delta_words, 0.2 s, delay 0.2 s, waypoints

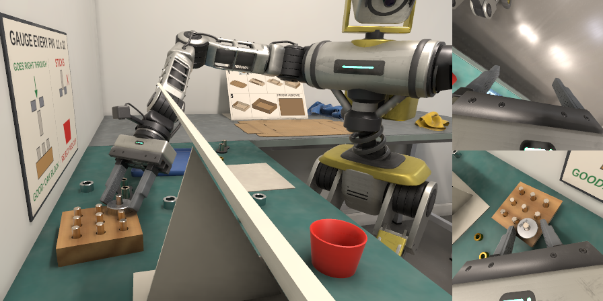R -179 249 522, -27 71 -65, -92 0 39, 52. L 505 136 316, 0 100 0, 71 0 -70, 110. Base. Camera 1096, 1 28 96, 100 -3 0

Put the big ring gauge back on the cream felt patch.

R right 0 tipaway 0 close 40 L right 0 B499500500
